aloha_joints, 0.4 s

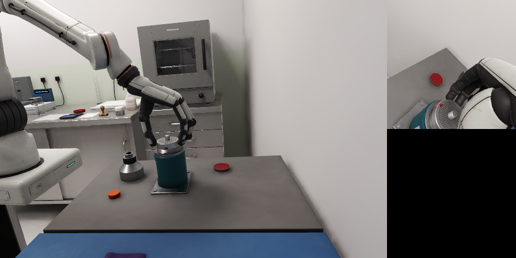R joints 8 3 119 28 34 -64, 605 11 143, 0 1 -100, 94 34 1, 61, tips 21 24 177, 30 106 178, 5 107 178, -17 100 173, -39 103 155. Torso joints 507. Base. Camera 823 -668 370, -19 94 -28, 98 18 -8
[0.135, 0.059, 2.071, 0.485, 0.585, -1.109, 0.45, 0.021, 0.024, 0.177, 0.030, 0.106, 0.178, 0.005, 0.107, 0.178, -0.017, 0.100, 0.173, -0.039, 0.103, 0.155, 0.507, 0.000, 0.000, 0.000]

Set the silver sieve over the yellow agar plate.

[0.140, 0.062, 2.064, 0.493, 0.605, -1.148, 0.48, 0.021, 0.021, 0.177, 0.030, 0.108, 0.178, 0.005, 0.109, 0.178, -0.018, 0.103, 0.173, -0.039, 0.105, 0.155, 0.507, 0.000, 0.000, 0.000]
